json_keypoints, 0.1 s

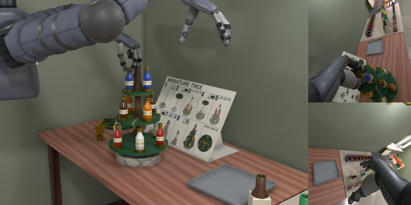R 555 -356 1294, 0 0 -100, 90 -45 0, 96, tips 15 -12 123, 21 106 124, 4 106 125, -13 107 122, -28 104 102. L 468 62 1156, 0 0 -100, -82 57 0, 12, tips 15 -33 125, 24 -60 126, 6 -59 125, -10 -40 66, -21 -39 60. Base. Camera 34 -1324 1409, 35 90 -26, 93 -36 0
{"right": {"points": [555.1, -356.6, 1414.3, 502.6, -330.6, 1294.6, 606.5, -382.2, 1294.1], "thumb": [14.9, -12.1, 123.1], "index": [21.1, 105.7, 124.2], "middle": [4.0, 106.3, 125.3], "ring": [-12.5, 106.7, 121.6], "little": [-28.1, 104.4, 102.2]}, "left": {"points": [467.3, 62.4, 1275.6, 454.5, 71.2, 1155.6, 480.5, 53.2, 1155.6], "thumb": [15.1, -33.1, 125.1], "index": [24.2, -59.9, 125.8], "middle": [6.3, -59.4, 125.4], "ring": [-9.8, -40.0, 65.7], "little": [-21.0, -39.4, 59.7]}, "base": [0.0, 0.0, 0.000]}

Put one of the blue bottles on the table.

{"right": {"points": [555.0, -356.5, 1414.4, 502.6, -330.5, 1294.6, 606.4, -382.1, 1294.1], "thumb": [14.9, -12.0, 123.1]}, "left": {"points": [467.5, 62.3, 1276.5, 459.5, 67.8, 1156.4, 475.9, 56.5, 1156.5], "thumb": [16.1, -46.1, 121.1], "index": [23.1, -58.2, 124.7], "middle": [6.3, -53.4, 123.5], "ring": [-9.8, -40.0, 62.7], "little": [-21.0, -39.4, 57.7]}}
